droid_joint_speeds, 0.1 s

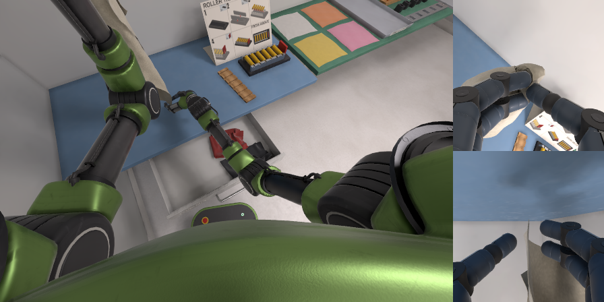R joints -29 21 79 -14 -31 -94, 681 181 886, 38 81 -46, -91 42 0, 23, tips 0 -20 145, 12 20 146, -12 19 146. L joints -6 65 121 4 -99 140, 658 209 1441, 80 29 -53, 58 -61 54, 0, tips 0 6 141, 12 -6 144, -12 -6 144. Torso joints 561. Base. Head -9 66. Camera 94 -8 1544, 40 -6 -91, -15 -99 0

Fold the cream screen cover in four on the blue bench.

[0.00, 0.00, 0.00, 0.00, 0.00, 0.00, 0.90, 0.000, 0.021, -0.011, 0.000, -0.023, -0.010, 0.000, -0.018, -0.010, 0.00, 0.00, 0.00, 0.00, 0.00, 0.00, 1.00, 0.000, 0.000, 0.000, 0.000, 0.000, 0.000, 0.000, 0.000, 0.000, 0.000, 0.000, 0.000, 0.00, 0.00, 0.00]
